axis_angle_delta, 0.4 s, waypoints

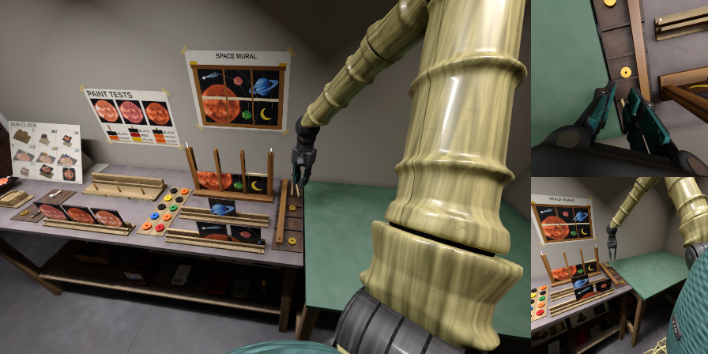R 558 -584 134, -4 5 -100, 96 27 -3, 22. Base. Head -38 37. Camera 118 -55 661, 63 -49 -60, -62 -79 0

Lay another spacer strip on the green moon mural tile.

position: 5.5 -5.9 -5.3; rotation: 0.07 0.00 1.00 25.2
base: 0.0 0.0 0.0
